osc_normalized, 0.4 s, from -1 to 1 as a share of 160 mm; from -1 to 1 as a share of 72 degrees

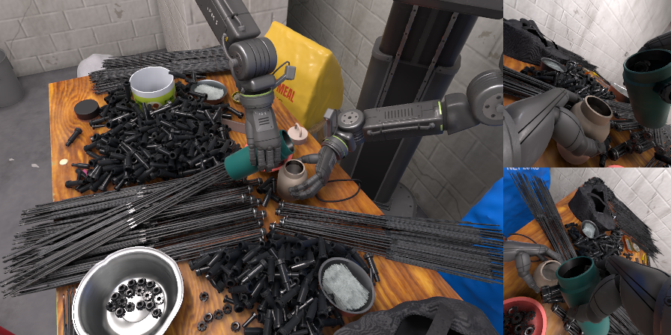R 385 -252 145, -18 -12 -98, 76 61 -21, 53, tips 16 6 104, 17 71 105, 3 72 105, -11 70 102, -23 63 91. L 356 -199 50, 47 -81 -35, -87 -50 0, 59, tips 13 -4 104, 18 -75 105, 4 -77 105, -10 -77 102, -23 -74 92. Camera 872 -88 703, -60 -24 -76, -38 92 1

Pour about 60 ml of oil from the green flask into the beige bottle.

[0.000, 0.000, 0.000, 0.000, 0.000, 0.000, 0.05, 0.000, 0.000, 0.000, 0.000, 0.000, 0.000, 0.000, 0.000, 0.000, 0.000, 0.000, 0.000, 0.000, 0.000, 0.000, 0.000, 0.000, 0.000, 0.000, 0.000, 0.000, -0.09, 0.000, 0.000, 0.000, 0.000, 0.000, 0.000, 0.000, 0.000, 0.000, 0.000, 0.000, 0.000, 0.000, 0.000, 0.000]
